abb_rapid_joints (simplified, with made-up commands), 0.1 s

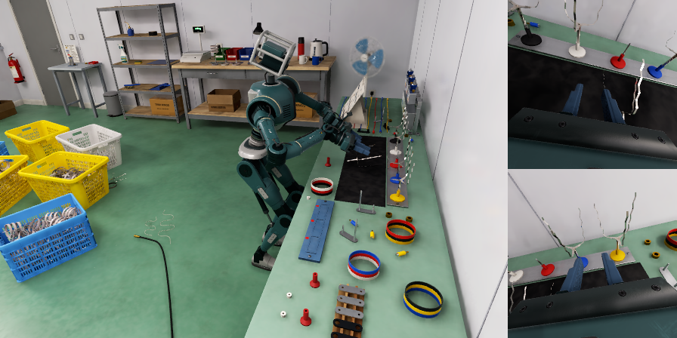R joints 57 60 -65 122 13 -63 72, 565 -246 192, 93 0 -38, 0 -100 0, 35. L joints 52 33 -72 120 5 -87 76, 512 93 101, 83 -1 -56, 1 -100 2, 35. Torso joints 360. Base. Camera 579 -1750 887, -32 82 -47, 94 34 -6
T_ROB_R: MoveAbsJ [57.2,60.3,-64.6,122.5,12.8,-62.9,71.5], v10, fine, tool0;
T_ROB_R: g_MoveTo 35.0;
T_ROB_L: MoveAbsJ [51.5,33.0,-72.1,120.1,5.3,-86.8,75.7], v10, fine, tool0;
T_ROB_L: g_MoveTo 35.0;
Set_torso [360.0];
Set_base [0.0,0.0,0.0];

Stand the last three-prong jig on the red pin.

T_ROB_R: MoveAbsJ [63.2,68.2,-61.5,126.2,30.4,-64.4,64.5], v400, fine, tool0;
T_ROB_L: MoveAbsJ [52.7,27.1,-69.8,120.9,15.7,-96.9,74.4], v300, fine, tool0;
Set_base [-0.1,0.0,0.0];
